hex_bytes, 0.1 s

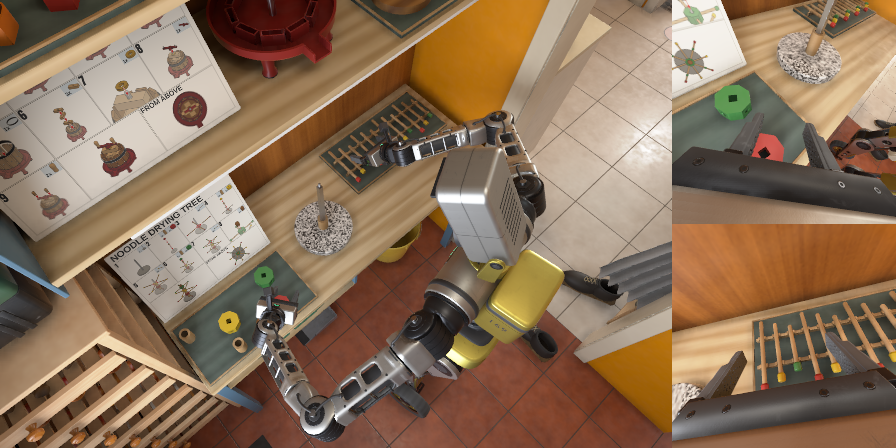R 77 1345 950, -51 64 57, 75 0 66, 110. L -180 1378 447, 16 64 75, 98 0 -20, 56. Base. Camera 1471, -2 90 44, 100 2 0

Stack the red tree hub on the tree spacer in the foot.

80080080080080080000074C7C17438008008004B6800800800
